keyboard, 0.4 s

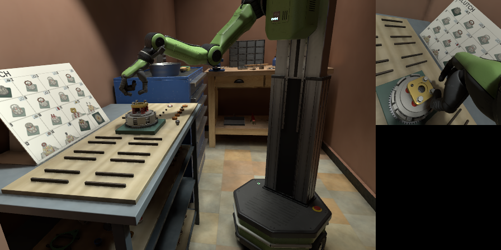R -209 165 889, 3 100 -4, -92 1 -40, 11, tips 17 28 107, 18 65 108, 6 43 74, -10 41 66. Base. Camera 1121, -1 31 95, 100 5 0

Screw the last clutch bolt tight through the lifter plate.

> a1 r5 i2 q3 j1
